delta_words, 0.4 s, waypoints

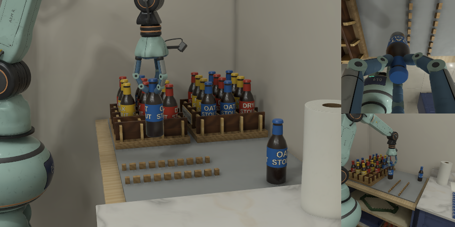R -58 275 1359, 0 100 -1, -34 0 -94, 19, tips 0 -18 145, 15 9 146, -15 8 145. Base. Camera 511, -1 25 97, 100 3 0

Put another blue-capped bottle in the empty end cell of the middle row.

R left 19 up 28 away 165 tipaway 0 open 5t500530481i464477468m535481470 B500500500
